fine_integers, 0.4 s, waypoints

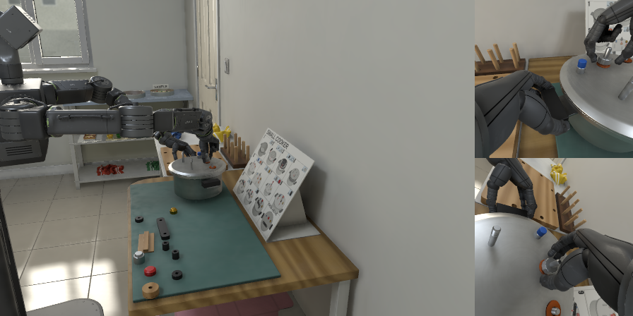R 660 -71 135, -2 -3 -100, 64 77 -3, 32, tips 13 17 104, 20 62 105, 6 62 105, -8 33 55, -18 33 50. L 610 53 91, 0 -64 -77, -100 -1 1, 59, tips 12 -11 105, 17 -82 105, 3 -83 105, -11 -80 102, -23 -79 90. Base. Camera 184 -1386 624, 40 86 -33, 91 -42 0
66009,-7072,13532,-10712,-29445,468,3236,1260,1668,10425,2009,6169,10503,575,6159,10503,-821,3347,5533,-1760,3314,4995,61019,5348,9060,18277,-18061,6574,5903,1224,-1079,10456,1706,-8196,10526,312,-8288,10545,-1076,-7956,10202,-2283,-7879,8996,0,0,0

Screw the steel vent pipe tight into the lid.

66176,-7018,13303,-5530,-30848,67,2017,1266,2246,10426,2006,5518,10502,573,5358,10502,-823,3350,5465,-1731,3322,5033,61044,5401,9053,18267,-18065,6588,4503,1235,-1759,10356,1731,-7751,10619,312,-8289,10543,-1049,-7740,10208,-2274,-7885,8993,-2,9,-2
